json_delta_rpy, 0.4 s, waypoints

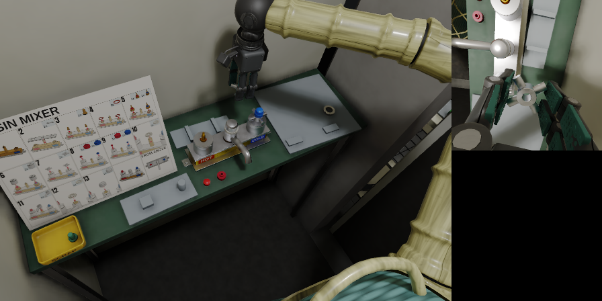R 717 -119 189, 0 0 -100, 100 2 0, 46. Base. Camera 147 155 832, 50 -22 -84, -29 -95 8

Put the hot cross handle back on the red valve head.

{"arm": {"position": {"x": -51.0, "y": 80.0, "z": -19.1}, "rotation": {"roll": -0.1, "pitch": 0.4, "yaw": 35.2}, "grip": 0.33}}
